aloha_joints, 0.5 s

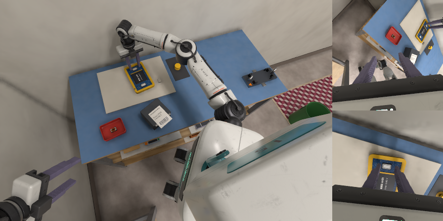R joints 102 42 -110 41 -75 89 -140, 591 -467 907, 1 0 -100, -68 -73 0, 44. L joints 114 40 -84 76 -54 94 -133, 500 140 1130, 1 -50 -86, 2 -86 50, 70. Torso joints 294. Base. Camera 217 52 1675, 11 -37 -92, -94 -33 1
[1.989, 0.704, -1.459, 1.323, -0.945, 1.642, -2.328, 0.54, 1.784, 0.726, -1.917, 0.708, -1.316, 1.555, -2.439, 0.34, 0.294, 0.000, 0.000, 0.000]

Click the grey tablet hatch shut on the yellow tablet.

[1.988, 0.705, -1.460, 1.325, -0.946, 1.641, -2.328, 0.54, 1.973, 1.101, -1.987, 1.198, -1.383, 1.585, -2.286, 0.38, 0.295, 0.000, 0.000, 0.000]
